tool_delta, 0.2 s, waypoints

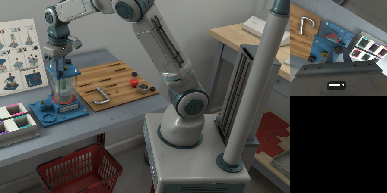R -245 702 1178, -1 100 0, -43 -1 -90, 24. Base. Camera 1750, 6 55 83, 99 -12 0

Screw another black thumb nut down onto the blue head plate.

R501498500501500480515 B500500500
